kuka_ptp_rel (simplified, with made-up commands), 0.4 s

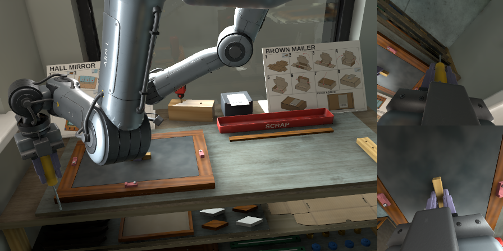R joints 15 -5 -29 54 -9 -70 -2, 438 -36 49, 0 0 -100, 65 -76 0, 18. L joints 5 12 -19 91 81 -103 96, 402 290 187, 0 0 -100, 36 93 0, 27. Torso joints 786. Base. Camera -311 632 671, 54 -70 -47, -81 -59 -6

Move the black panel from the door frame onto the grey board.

R: PTP_REL {A1 -0.56, A2 0.23, A3 0.15, A4 1.76, A5 -0.25, A6 -1.25, A7 0.05}
R: GRIP(0.5)
L: GRIP(0.0)
